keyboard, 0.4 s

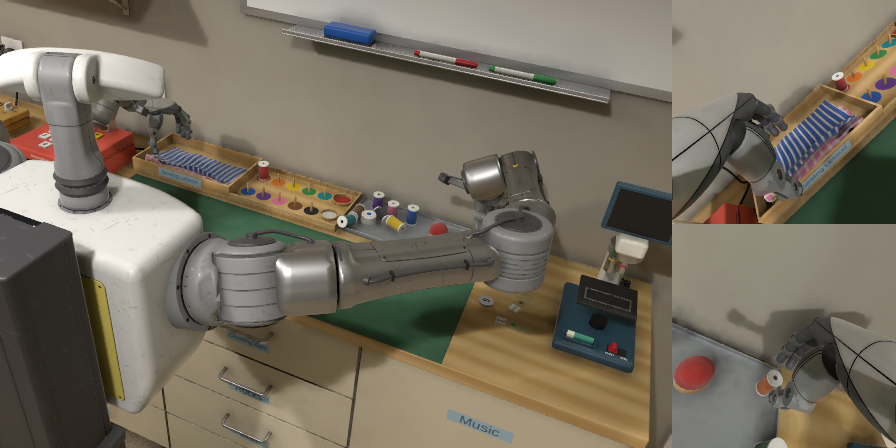R 401 777 1176, 8 99 11, 61 -13 78, 41, tips 14 22 135, 25 80 136, 7 80 135, -11 81 132. L -364 732 1402, 8 99 11, -60 14 -79, 77, tips 11 -4 134, 25 -97 135, 6 -98 135, -12 -98 131. Base. Camera 851, 4 56 83, 100 -7 0

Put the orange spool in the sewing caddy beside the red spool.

R> d1 f29 s1 L> x1
